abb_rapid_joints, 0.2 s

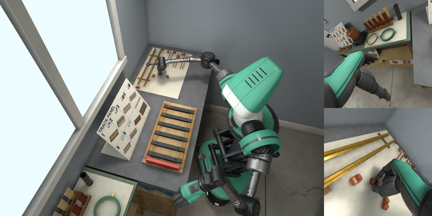R joints 87 78 -69 81 50 -96 93, 503 -622 828, -3 2 -100, -8 -100 -1, 5, tips 15 32 125, 16 62 126, 7 43 74, -10 40 66, -21 39 60. L joints 65 56 -2 111 55 -113 25, 515 386 1026, 1 -1 -100, -99 -17 -1, 96, tips 15 12 123, 21 -106 124, 4 -106 125, -13 -107 122, -28 -104 102. Torso joints 135. Base. Camera 662 646 2046, -8 -60 -80, -99 14 0
T_ROB_R: MoveAbsJ [86.7,78.2,-69.2,80.8,49.8,-96.4,93.3], vmax, fine, tool0;
T_ROB_R: g_MoveTo 5.3;
T_ROB_R: Set_thumb [15.0,32.0,124.8];
T_ROB_R: Set_index [15.7,61.5,125.9];
T_ROB_R: Set_middle [6.6,43.0,74.0];
T_ROB_R: Set_ring [-9.9,40.0,65.9];
T_ROB_R: Set_little [-21.4,39.3,59.8];
T_ROB_L: MoveAbsJ [64.9,55.9,-1.5,110.8,55.5,-113.2,25.2], vmax, fine, tool0;
T_ROB_L: g_MoveTo 96.0;
T_ROB_L: Set_thumb [15.1,12.0,123.1];
T_ROB_L: Set_index [21.1,-105.7,124.2];
T_ROB_L: Set_middle [4.0,-106.2,125.3];
T_ROB_L: Set_ring [-12.5,-106.9,121.5];
T_ROB_L: Set_little [-28.1,-104.4,102.2];
Set_torso [135.0];
Set_base [0.0,0.0,0.0];

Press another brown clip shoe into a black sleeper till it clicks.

T_ROB_R: MoveAbsJ [87.0,78.3,-69.0,80.9,49.8,-96.8,92.9], vmax, fine, tool0;
T_ROB_R: g_MoveTo 0.0;
T_ROB_R: Set_thumb [16.0,39.0,122.8];
T_ROB_R: Set_index [16.7,53.6,123.9];
T_ROB_R: Set_middle [6.6,43.0,72.0];
T_ROB_R: Set_ring [-9.9,41.0,63.9];
T_ROB_R: Set_little [-21.4,39.3,57.8];
